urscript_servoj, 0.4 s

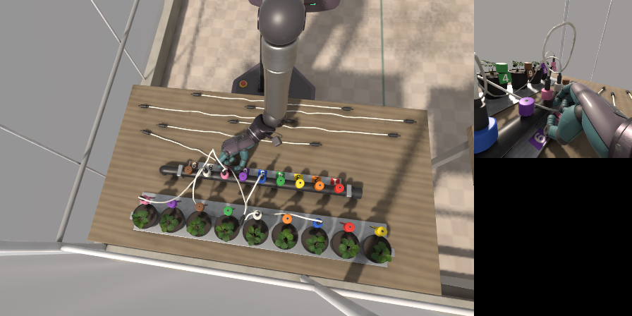R joints -2 83 2 90 49 -68 28, 630 -106 19, 67 -18 -72, 23 -87 44, 10, tips 18 29 106, 18 65 108, 6 43 74, -10 40 66, -21 39 60. Torso joints 799. Base. Camera 865 16 909, -30 -11 -95, -15 99 -7
servoj([-0.0277, 1.4485, 0.0313, 1.5631, 0.8480, -1.1916, 0.4894])
rq_move(229)
set_thumb([0.018, 0.029, 0.106])
set_index([0.018, 0.065, 0.108])
set_middle([0.006, 0.043, 0.074])
set_ring([-0.010, 0.040, 0.066])
set_little([-0.021, 0.039, 0.060])
set_torso([0.799])
set_base([0.000, 0.000, 0.0000])

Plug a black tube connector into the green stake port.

servoj([-0.0287, 1.4509, 0.0318, 1.5580, 0.8503, -1.1898, 0.4854])
rq_move(246)
set_thumb([0.018, 0.033, 0.107])
set_index([0.018, 0.060, 0.108])
set_middle([0.006, 0.044, 0.074])
set_ring([-0.010, 0.040, 0.065])
